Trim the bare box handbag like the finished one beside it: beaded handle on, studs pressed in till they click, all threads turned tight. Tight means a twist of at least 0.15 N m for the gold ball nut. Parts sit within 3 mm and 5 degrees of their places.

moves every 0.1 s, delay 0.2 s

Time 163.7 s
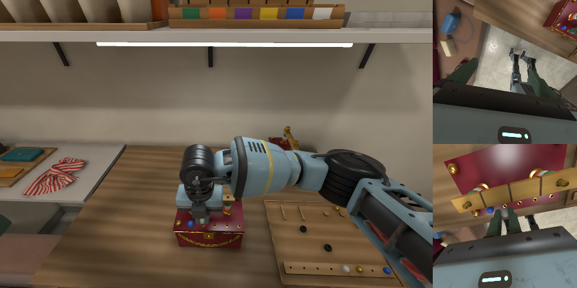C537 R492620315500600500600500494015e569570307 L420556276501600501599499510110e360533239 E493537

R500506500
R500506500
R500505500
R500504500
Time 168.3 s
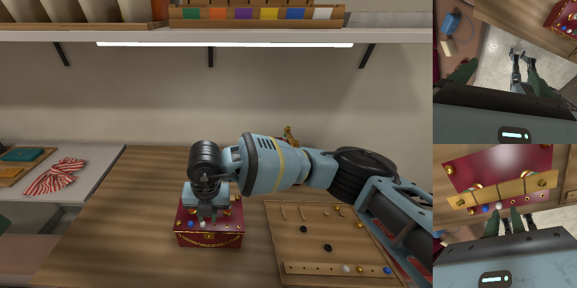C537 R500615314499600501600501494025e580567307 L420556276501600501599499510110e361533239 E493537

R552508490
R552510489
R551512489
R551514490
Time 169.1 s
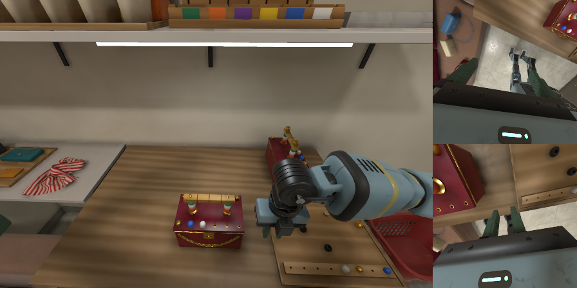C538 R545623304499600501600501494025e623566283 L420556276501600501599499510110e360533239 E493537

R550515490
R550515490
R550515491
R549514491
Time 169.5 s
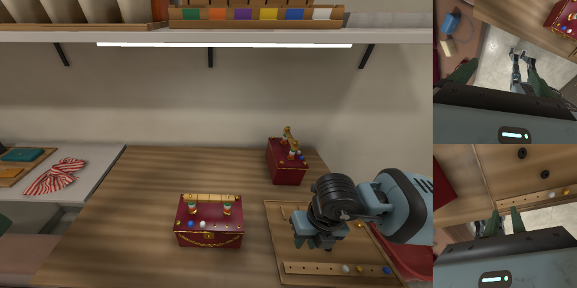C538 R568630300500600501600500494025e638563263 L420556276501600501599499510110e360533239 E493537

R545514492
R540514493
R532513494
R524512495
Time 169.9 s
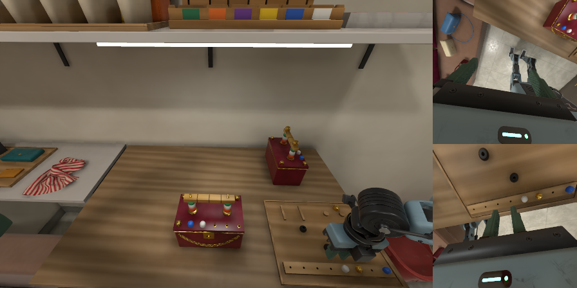C537 R588637296500600501600500494025e645556246 L420556276501600501599499510110e360533239 E493537

R514511497
R506509499
R502505500
hold
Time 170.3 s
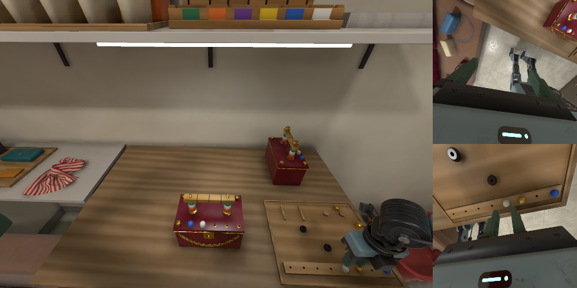C537 R597642294500600500600500494025e646555242 L420556276501600501599499510110e360533239 E493537

hold
hold
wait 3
R500509500
R500517500
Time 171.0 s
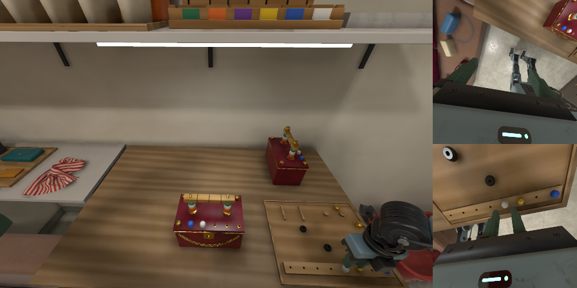C538 R598643294500600500600500494025e646555242 L420556276501600501599499510110e360533239 E493537

R500519500
R501517501
R500513500
R500509500
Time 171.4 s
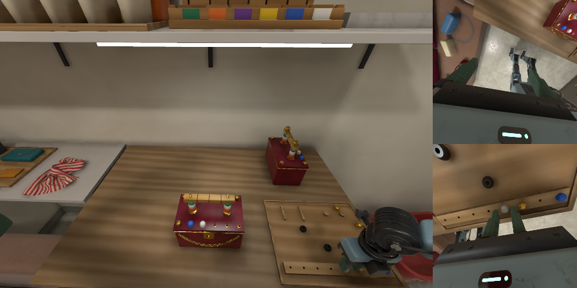C538 R598650294500600500600500494025e645558245 L420556276501600501599499510110e360533239 E493537

R500505500
hold
hold
R500500500500500500475
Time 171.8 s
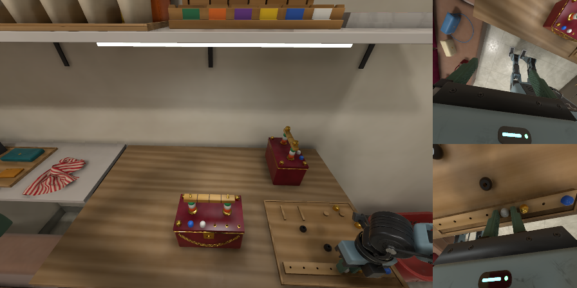C538 R598653294500600500600500494025e645559246 L420556276501600501599499510110e360533239 E493537

hold
hold
hold
R500497500
R500487500
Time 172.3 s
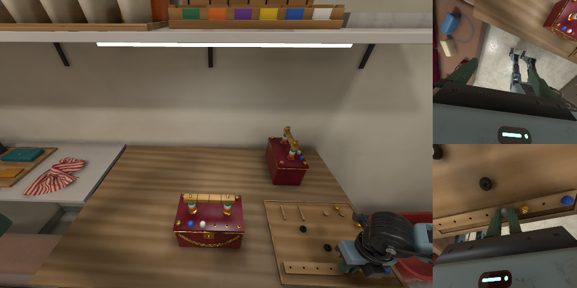C538 R598653294500600500600500494015e645559246 L420556276501600501599499510110e360533239 E493537

R498476501
R489470502
R478470504
R466474507
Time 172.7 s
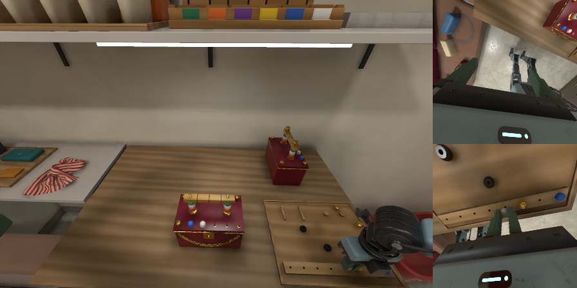C537 R596644294500600501600500494015e645556244 L420556276501600501599499510110e360533239 E493537

R457477510e489510533
R452481510
R451483510
R451484510
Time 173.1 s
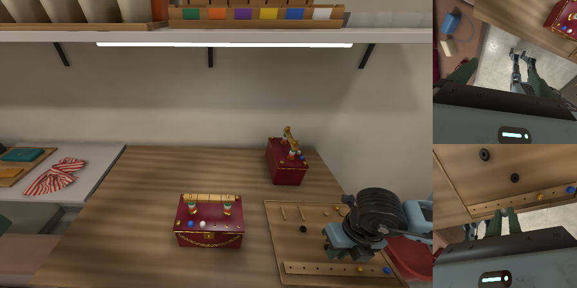C538 R578633298500600501600500494015e641560256 L420556276500600500599499510110e360533239 E493537

R451484510
R450484510
R450485510
R450484511e459502541
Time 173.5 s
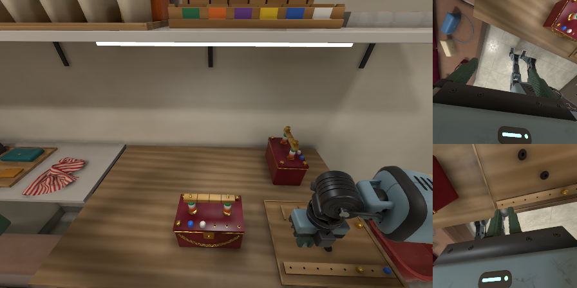C538 R556625302500600500600500494015e629565276 L420556276500600501599499510110e360533239 E493537

R451485510
R451486510
R450488510
R449489510
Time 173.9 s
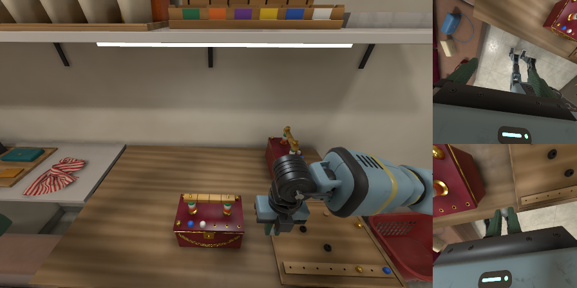C537 R534619308500600500600500494015e610567294 L420556276500600501599499510110e360533239 E493537

R450492510
R454496510
R459500509
R467505507
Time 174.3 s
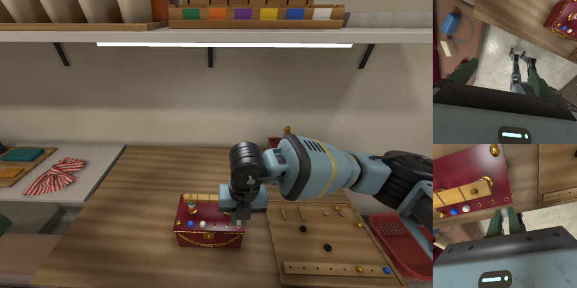C538 R512615312500600500600500494015e589567304 L420556276500600501599499510110e361533239 E493537

R476508505
R487509502
R495509501
R499506500500500500500
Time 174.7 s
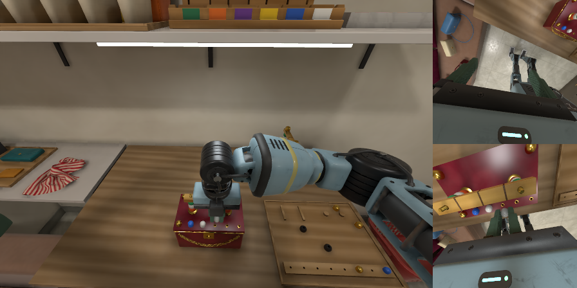C538 R501618315500600500600500494015e579568307 L420556276501600501599499510110e361533239 E493537

hold
hold
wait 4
R500504501
R500508501
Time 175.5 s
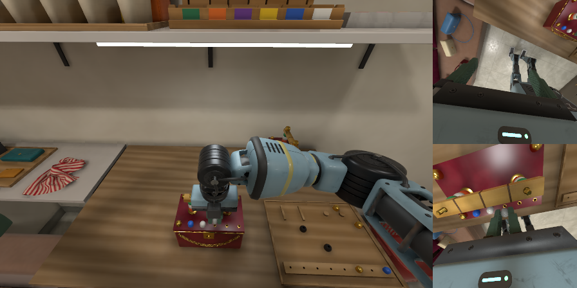C538 R501619315500600500600500494015e578569307 L420556276501600501599499510110e360533239 E493537

R500509500
R500507500
R500506500
R500506500
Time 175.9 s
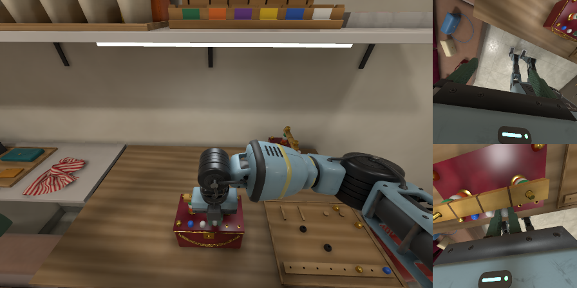C538 R501623315500600500600500494015e578571306 L420556276501600501599499510110e360533239 E493537

R500505500
R500504500
hold
hold
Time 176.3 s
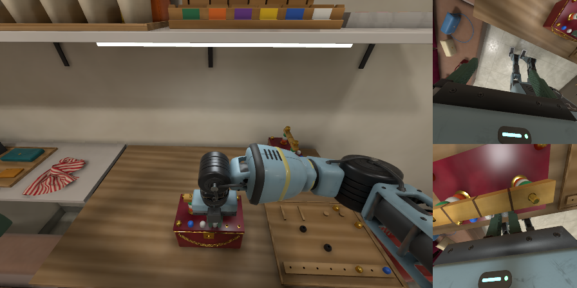C538 R501625315500600500600500494015e578572306 L420556276501600501599499510110e360533239 E493537

R500500500
hold
R500500500500500500510
R500500500500500500509
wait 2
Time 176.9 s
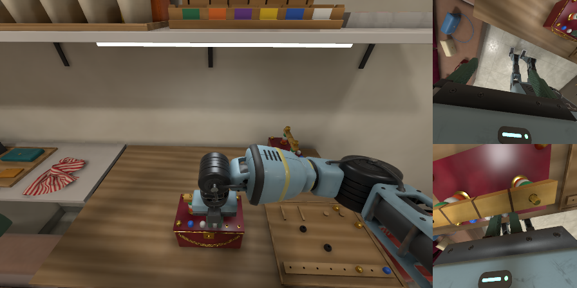C538 R501625315500600500600500494025e578572306 L420556276501600501599499510110e360533239 E493537

hold
R500496500
R500491500
R500491500
R500493500
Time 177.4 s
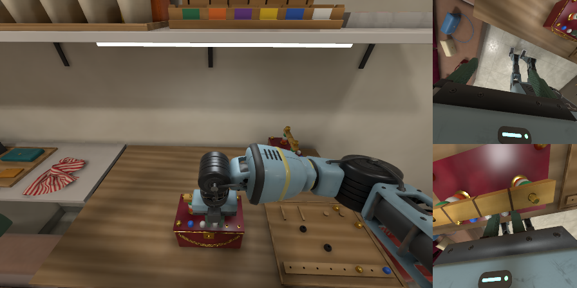C538 R501623315500600500600500494024e578571306 L420556276501600501599499510110e360533239 E493537

hold
hold
hold
R500500500500500500476
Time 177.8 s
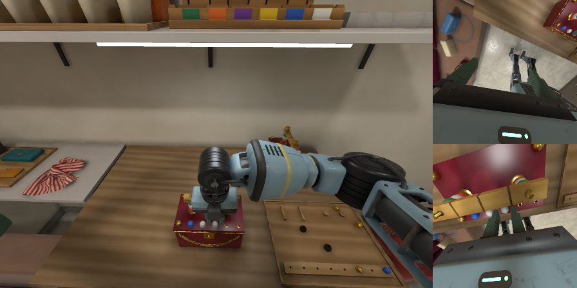C538 R501622315500600500600500494024e578570306 L420556276501600501599499510110e360533239 E493537

hold
hold
hold
R500502500
R500505500
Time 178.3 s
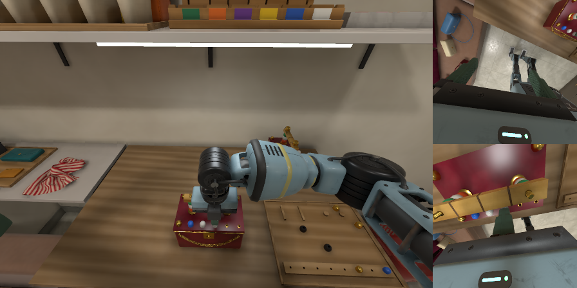C538 R501622315500600500600500494000e578570306 L420556276501600501599499510110e360533239 E493537

R500507500
R500507500
R500510500
R500511500
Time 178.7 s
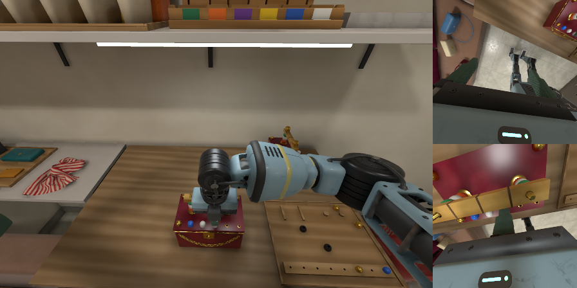C537 R501623315500600500600501494000e578571306 L420556276501600501599499510110e360533239 E493537

R500512500
hold
R501510500
R501506500
R500502500
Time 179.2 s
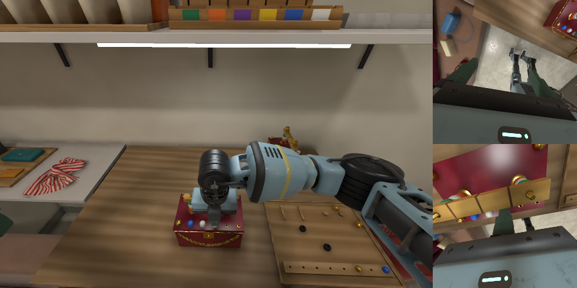C537 R501623316499600501600501494000e578571307 L420556276501600501599499510110e360533239 E493537

R500498500
R500496500
hold
hold
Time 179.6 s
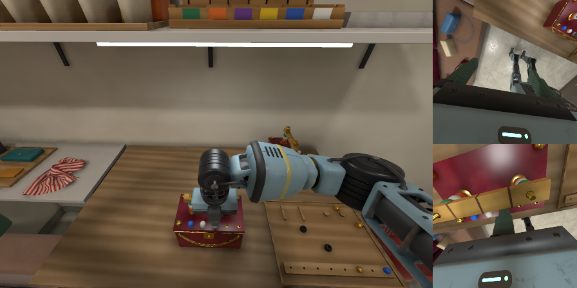C538 R501622315500600500600500494000e578570306 L420556276501600501599499510110e360533239 E493537

hold
R506491500500500500525
R513482499
R525483496500501500500
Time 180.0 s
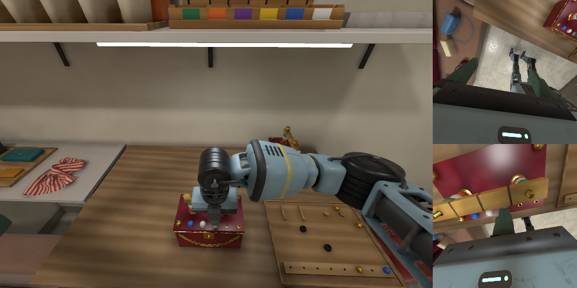C538 R501621315500600500600500494000e579570306 L420556276501600501599499510110e361533239 E493537

R537490493
R546495492499501500500
R550499492499502500500
R551503491
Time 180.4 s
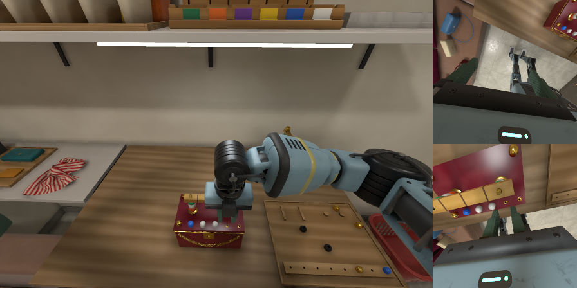C538 R514615313499600501600501493025e594567303 L420556276501600501599499510110e361533239 E493537

R551505491500501500500e548495474
R551507492500502499500e547494470
R551509492e544495466
R550511491500501500500
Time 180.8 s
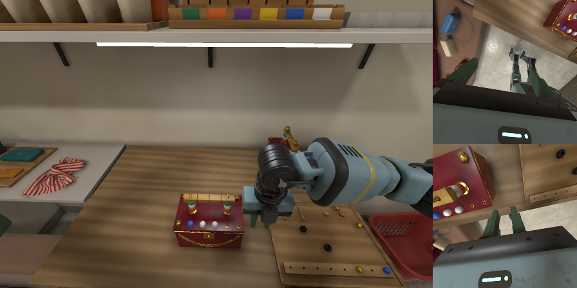C538 R537616308499600501600501491025e616565290 L420556276501600501599499510110e360533239 E493537

R550512491499502500500
R550512492
R550513492500501500500
R550513491500502500500
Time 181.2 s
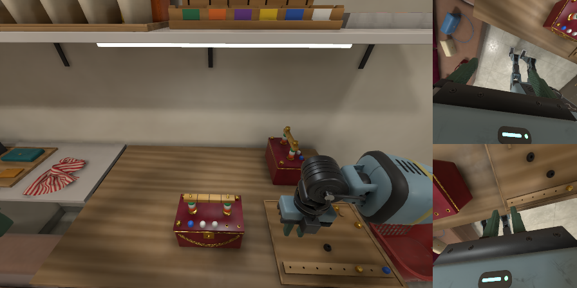C538 R559622305500600500599500488025e633563272 L420556276501600501599499510110e360533239 E493537

R550512492
R549512493500501499500
R549513492500502499500
R550513492
